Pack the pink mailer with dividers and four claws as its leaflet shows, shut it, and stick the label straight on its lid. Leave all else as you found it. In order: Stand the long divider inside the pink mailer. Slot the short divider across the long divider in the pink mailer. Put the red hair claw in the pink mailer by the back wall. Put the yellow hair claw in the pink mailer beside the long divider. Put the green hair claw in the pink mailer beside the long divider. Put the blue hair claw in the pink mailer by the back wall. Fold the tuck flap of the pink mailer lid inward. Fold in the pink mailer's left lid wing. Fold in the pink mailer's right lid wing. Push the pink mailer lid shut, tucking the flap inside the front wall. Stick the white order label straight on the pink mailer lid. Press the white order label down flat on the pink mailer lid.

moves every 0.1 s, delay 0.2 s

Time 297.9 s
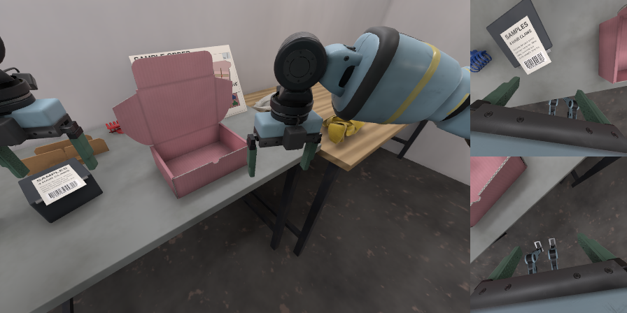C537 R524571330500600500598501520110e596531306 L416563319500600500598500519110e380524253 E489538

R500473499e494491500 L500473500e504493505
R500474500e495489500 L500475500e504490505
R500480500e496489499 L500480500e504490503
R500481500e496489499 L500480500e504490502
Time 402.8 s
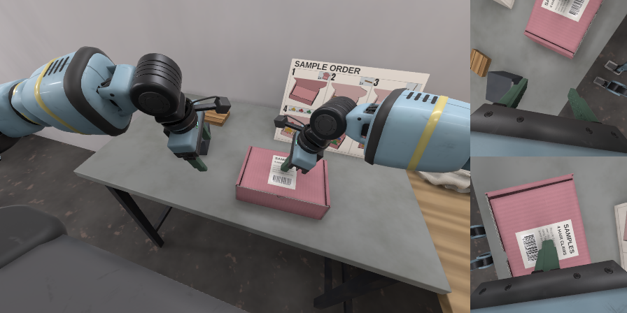C545 R535608344475595519528488595000e599537276 L480586339518595525498526404080e396545313 E519546

R500495499 L481496508495496503500
R499488496 L494499503
R497488486
R494494477 L500500499
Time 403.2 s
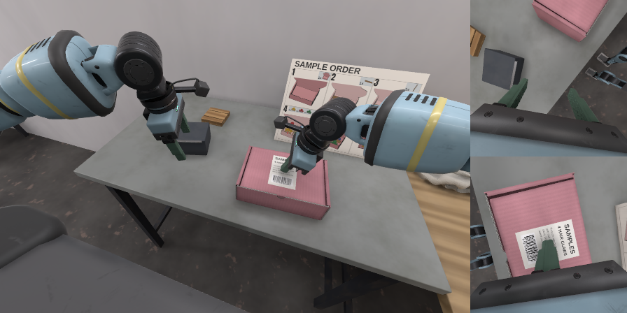C545 R535607343475595519528488595000e599537276 L468584343511598516504515401080e390543309 E519546

R494502479e506492495
R496508487
R498511495
R500513498
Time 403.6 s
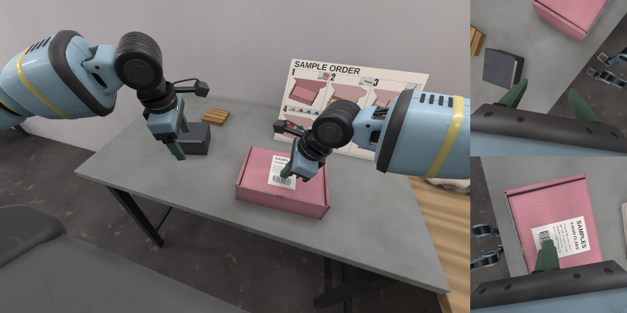C545 R534606336475595520528488595000e602534274 L468584344511598516504516401080e390543310 E519546

R500507500
hold
hold
hold
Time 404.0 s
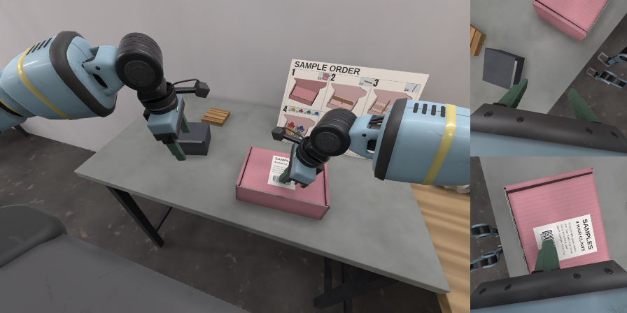C545 R533610335475595520529488595000e602535274 L468584344511598516504516401080e390543310 E519546

R500492499
R503481499
R511473498
R521473494500500500540 L500500500
R533478491500500500540e523487480
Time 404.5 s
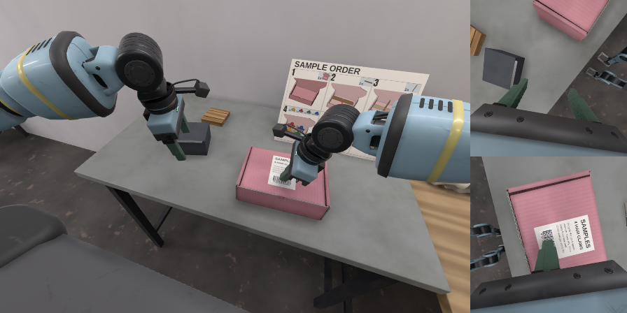C545 R534606334475595519528488595000e603533273 L468584344511598516504516401080e390543309 E519546

R542483489500500500540e528491475
R546487488499500500540e530497472
R545487488499500500540e527497472
R545486488500500500538e525497471
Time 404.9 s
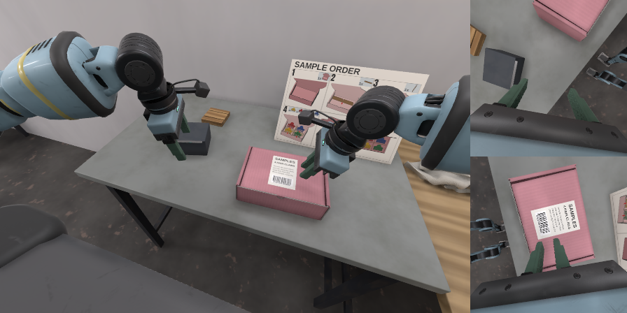C545 R547596331475595520529488595028e613528265 L468585344511598516504516401080e390543310 E519546

R545486488500500500500e523498471
R546487488e521499471
R545487489
R545486489
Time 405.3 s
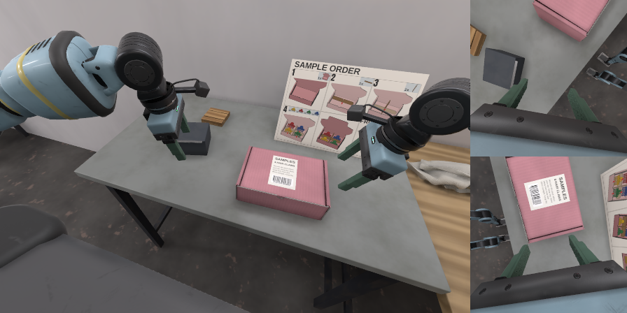C545 R567590326475595519529488595080e624527252 L468584344511598516504516401080e390543310 E519546

R544488488
R540489489
R533490491e508499483
R519494495e503498490
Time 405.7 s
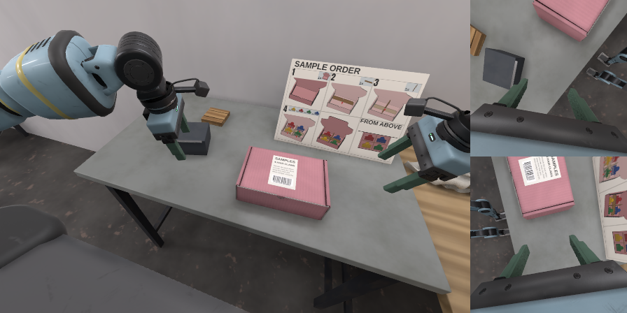C545 R587584322475595519529488595080e632528240 L468584344511598516504516401080e390543309 E519546

R506498499e501499497
Re500501500
hold
hold
